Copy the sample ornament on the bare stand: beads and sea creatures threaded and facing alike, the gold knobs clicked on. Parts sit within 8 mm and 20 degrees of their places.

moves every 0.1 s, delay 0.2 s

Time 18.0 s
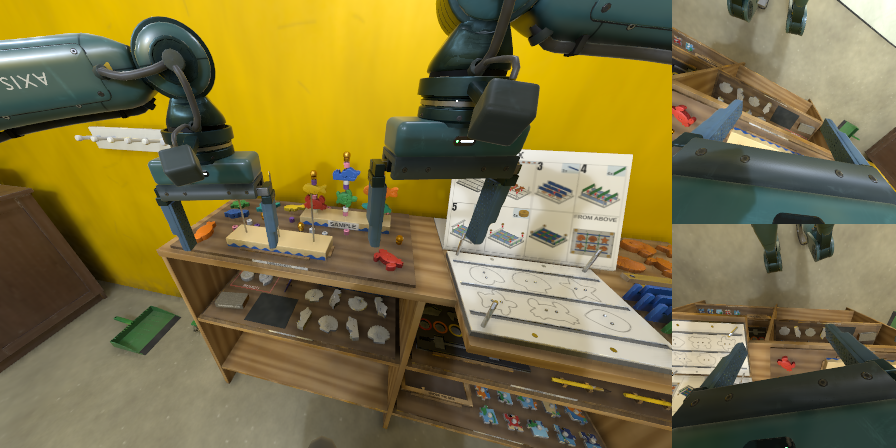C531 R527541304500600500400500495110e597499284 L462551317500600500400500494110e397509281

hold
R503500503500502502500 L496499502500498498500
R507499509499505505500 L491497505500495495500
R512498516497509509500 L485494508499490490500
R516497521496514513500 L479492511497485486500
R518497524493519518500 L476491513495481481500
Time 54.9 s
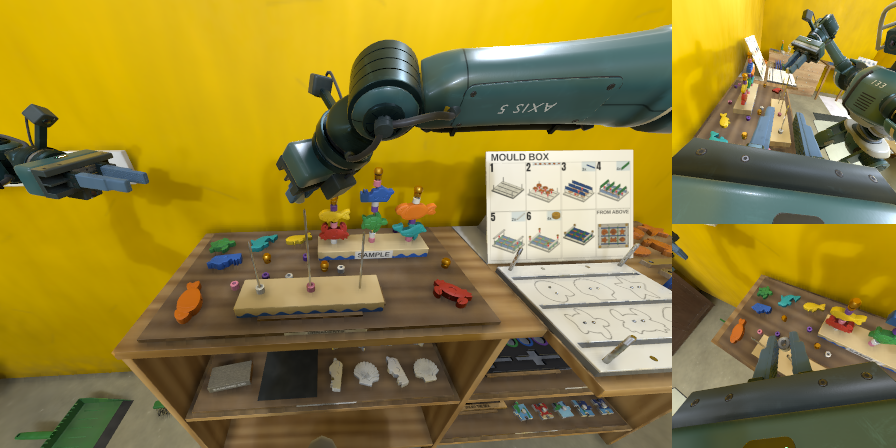C531 R484541337450568553573500569017e584501294 L414537343599516495495500400027e379536273

hold
R501501499
R502501497
R503502496
R504502496
R504503497
R503504497499500501500
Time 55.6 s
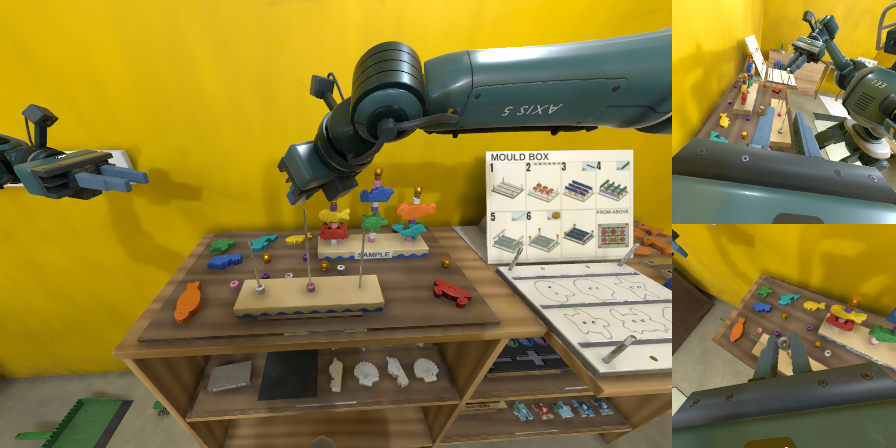C531 R484541336450568553573500569017e585501294 L414537343599516496495500400027e379536273

R502505497
R501505498500500500500
R500506499
R500506500e499498500
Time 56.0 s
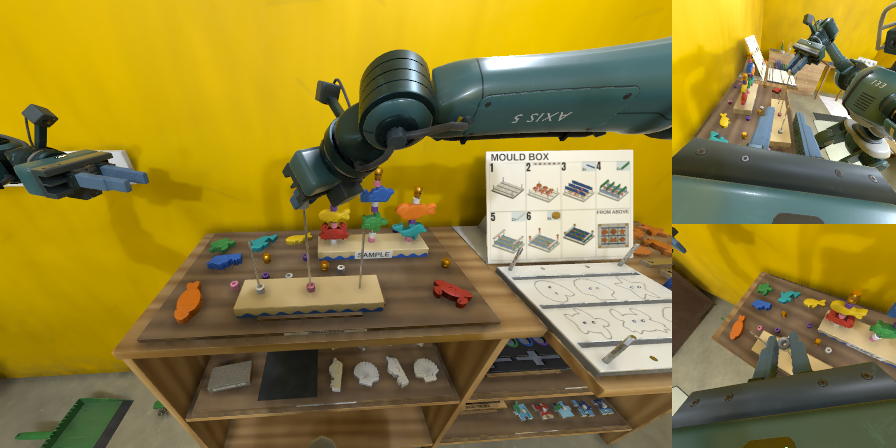C531 R486543334449568553573501569017e587502293 L414537343599516496495500400027e379536273

R500506500
R500506500
R500505500
hold
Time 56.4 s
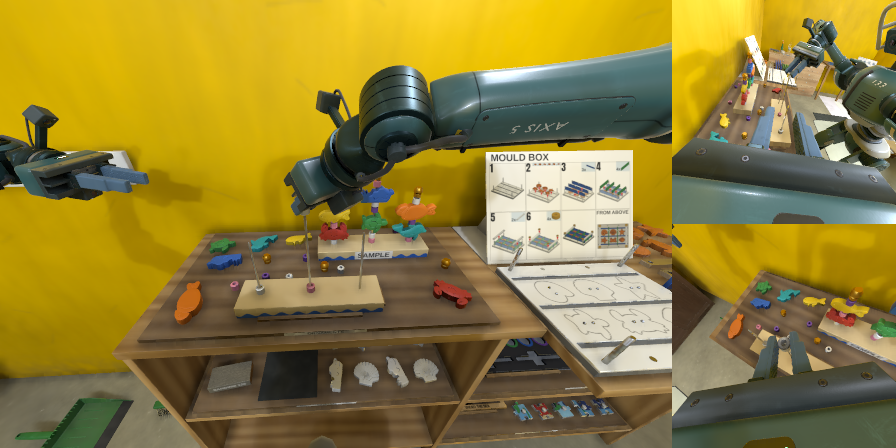C531 R486545334449568553572500569017e587502293 L414537343599516495495500400027e379536273

hold
R500509500
R500518501
R500527501
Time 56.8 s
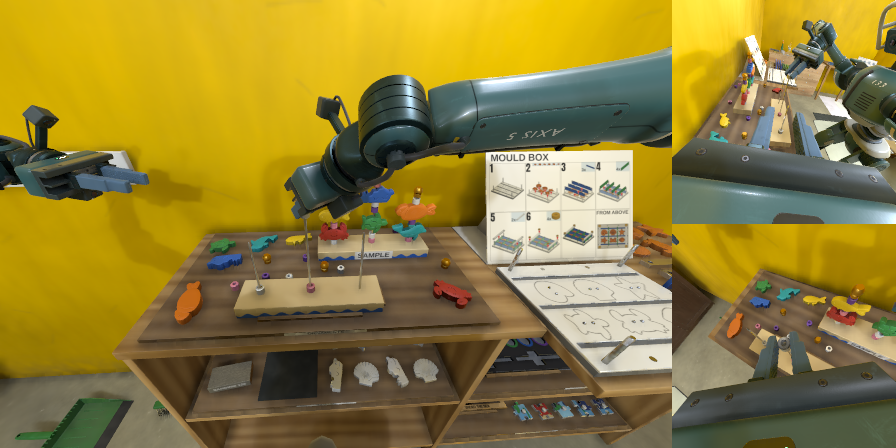C531 R486546334450568553573500569017e587503294 L414537343599516496495500400027e379536273

R500532501
R500535500e497512509
R500535500e496513509
R500534500e496515510
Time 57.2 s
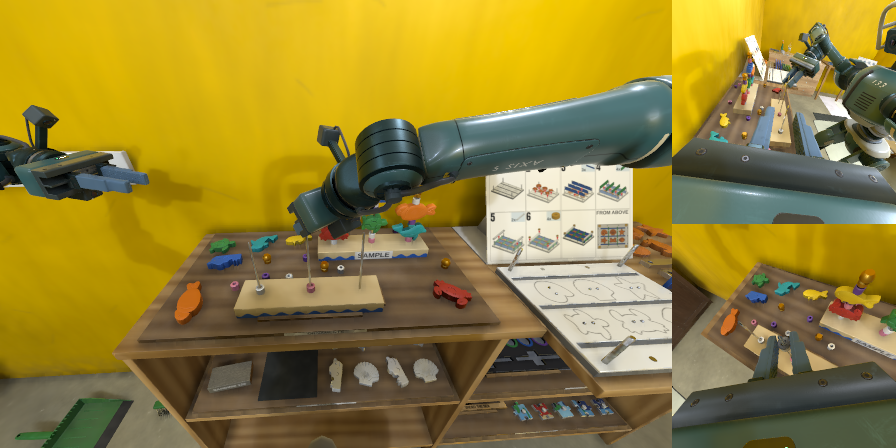C531 R486557334450568553572500569017e587507297 L414537343599516496495500400027e379536273

R501534501e496517510
R501534501
R500535501
R500532501501501500500
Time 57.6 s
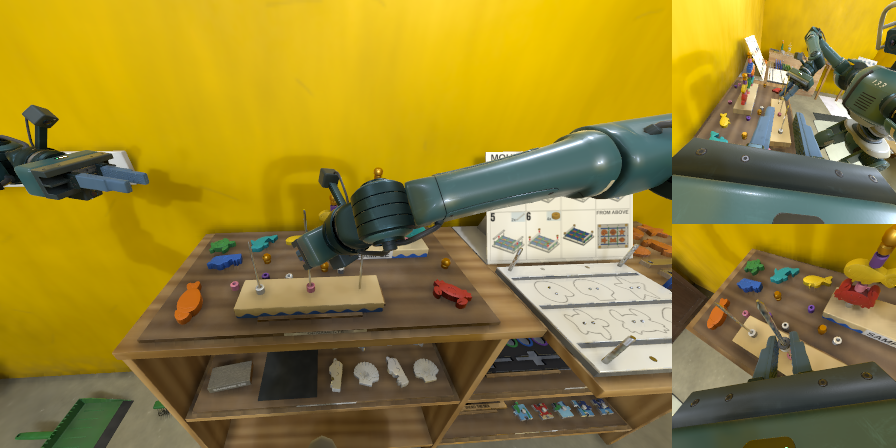C531 R486571334449568553572501569017e585512301 L414537343599516496495500400027e379536273

R500527500501501500497
R501519500500500500497e497509504
R501512500500500500511e498504502
Re499503501
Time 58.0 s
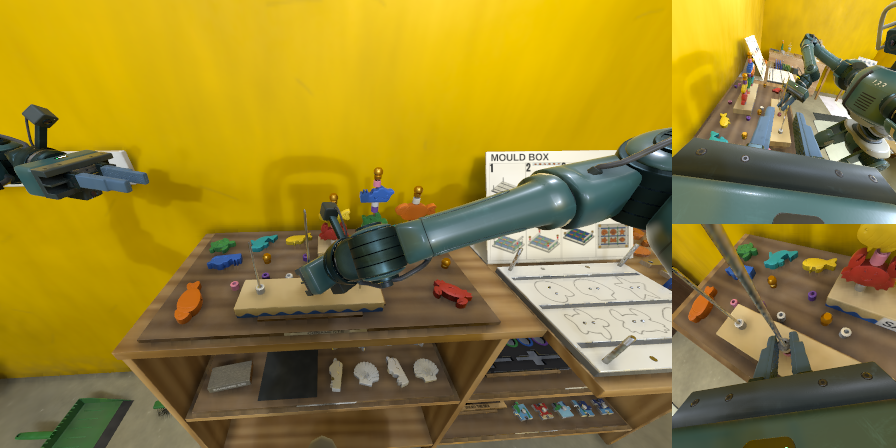C531 R486584334450568553573500568016e584522305 L414537343599516496495500400027e379536273

R500502500
hold
hold
hold
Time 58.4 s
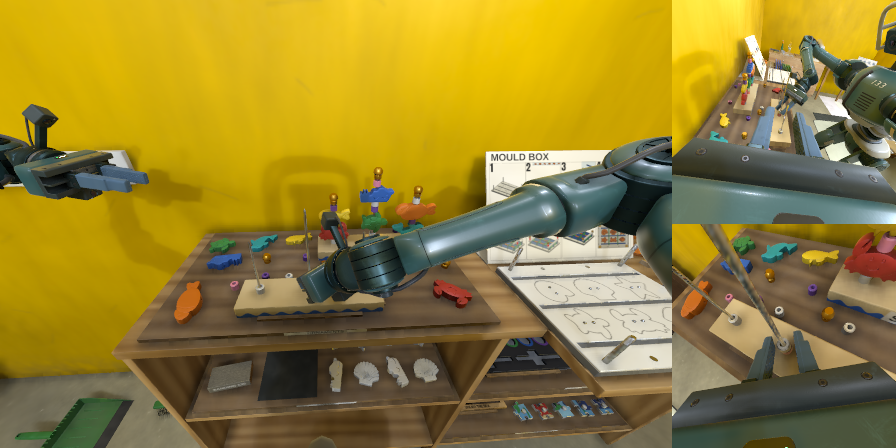C531 R486587334450568553573500568027e583523306 L414537343599516495495500400027e379536273

R505494496 L504507500500499501505
R509487491500500499500 L509515500500498503500
R511479487 L515525500499497507500e493499489
R509473486 L520533500499496510500
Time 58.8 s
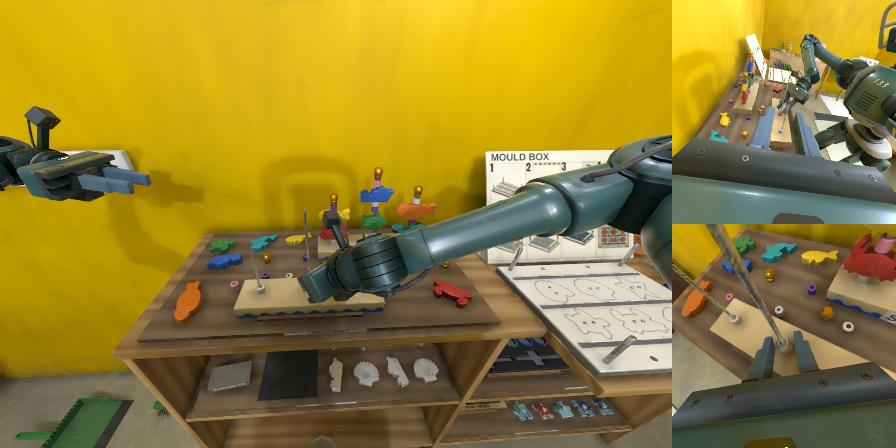C531 R487585333450568554573500568027e584523305 L415539343599517496496500400031e379536272

R506464485e510475485 L524540500499495514500
R504456484e508469481 L526546500498493517500
R505451484e510469478 L527547501498492518500
R509450487499499501500e517476475 L527548501498491519500
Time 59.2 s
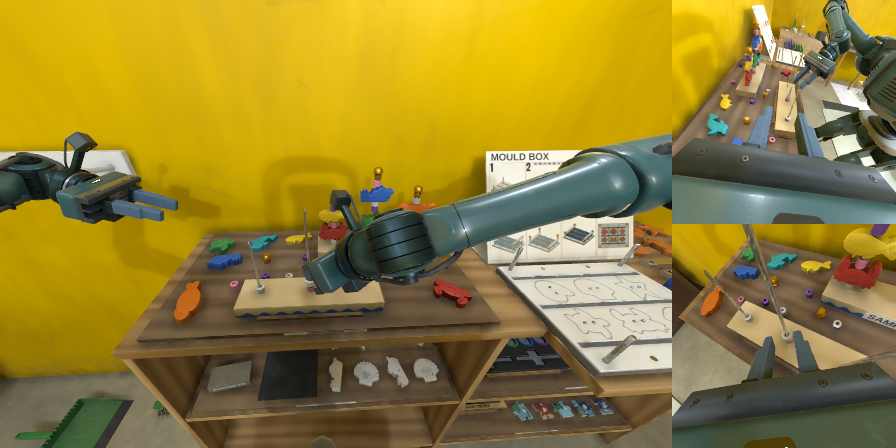C531 R490572327450568554573500568027e589515300 L424553343595533502503498400032e376536267

R520455496499494503500e534492472 L526548501499491519500
R530463505500489505500 L526546500499491518500
R539476513500484507500 L523540500499493514500
R541485517500481508500 L519533500500495510500
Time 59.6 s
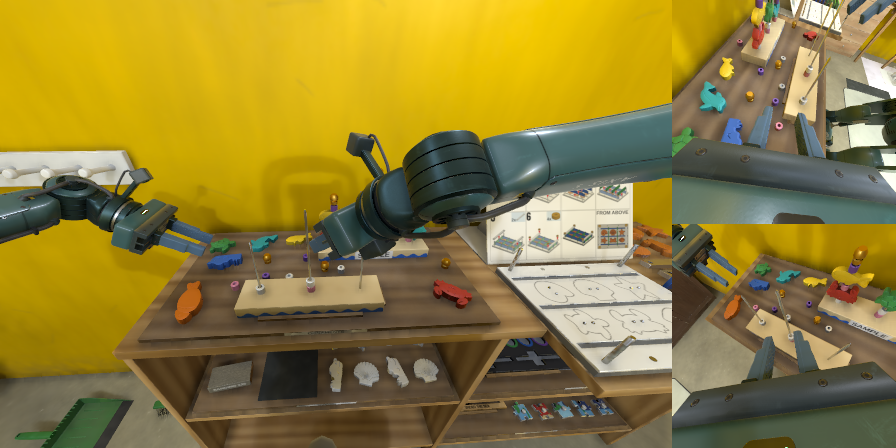C531 R497553324446567550569502572027e597506290 L435574343582557512516498401032e374536264

R541491519501479510500e541558481 L514524501500496507500
R540492518503478511500e530560486 L510517500
R543493519503477512500e520554489 L506510500500499502500
R544490519504475513500
